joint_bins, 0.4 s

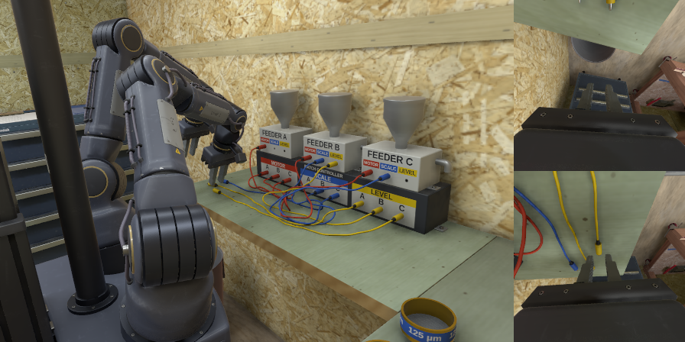R joints 106 -69 129 73 61 63 -80, 409 263 826, -3 42 -91, -100 -6 0, 22. L joints -25 22 -50 97 -31 60 94, 414 450 878, -8 42 -91, -99 -17 0, 22. Torso joints 368. Base. Camera -126 -678 1180, 56 77 -30, 80 -60 -5

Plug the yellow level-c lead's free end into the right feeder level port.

128 124 130 133 132 121 126 51 128 128 128 128 128 128 128 52 128 128 128 128
